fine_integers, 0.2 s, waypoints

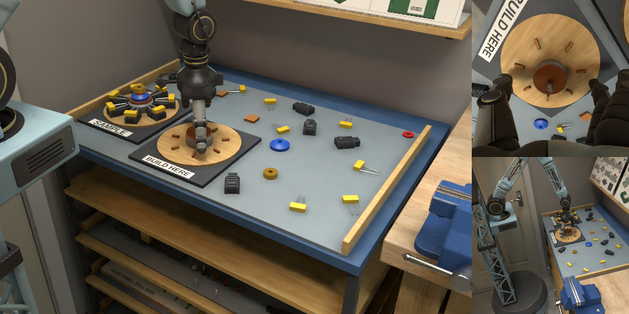R 566 -140 71, 0 0 -100, 82 57 0, 152, tips 0 -88 177, 30 122 159, 0 89 178, -30 121 160. Camera -413 -760 718, 75 39 -54, 46 -89 0
56641,-14029,7117,-14621,-27769,12,15230,0,-8775,17745,3034,12228,15889,0,8881,17842,-3034,12134,15965

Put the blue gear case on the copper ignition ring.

56691,-14031,7175,-14620,-27768,10,15230,0,-9193,17643,3034,12492,15636,0,8989,17788,-3034,12505,15716
